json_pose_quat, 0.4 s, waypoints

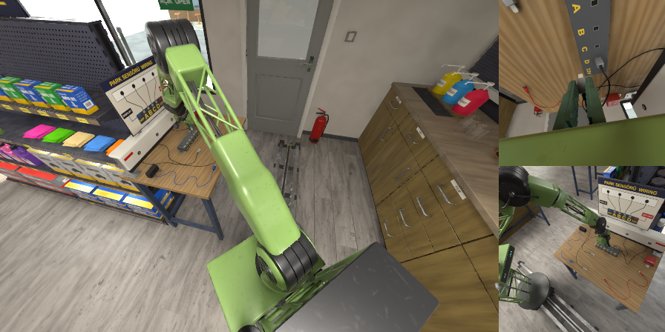R 1024 17 962, 29 -24 -92, 68 73 2, 14. Base. Camera 7 155 1652, 56 -33 -76, -51 -86 0
{"arm": {"position": [1.024, 0.017, 0.962], "rotation": [0.184, 0.360, 0.912, -0.061], "gripper": 0.014}, "base": [0.000, 0.000, 0.000]}

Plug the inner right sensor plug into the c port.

{"arm": {"position": [1.043, 0.047, 0.941], "rotation": [0.280, 0.360, 0.883, -0.110], "gripper": 0.000}}
